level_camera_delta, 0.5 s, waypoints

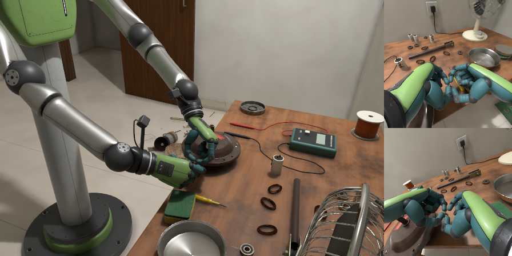R 18 527 700, 53 50 68, 80 -3 -60, 7, tips 17 30 106, 18 61 108, 6 44 68, -10 42 59, -22 40 55. L 17 523 701, -29 83 -48, -87 -2 49, 0, tips 18 -37 106, 19 -55 108, 7 -44 67, -10 -42 60, -21 -41 54. Camera 1318, 1 50 87, 100 -1 0

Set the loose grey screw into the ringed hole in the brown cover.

R496498495500500500501t501500501i500500500m500500506r500500504l501500504 L500500500t500498499i501503499m500500501r500500500l501500501
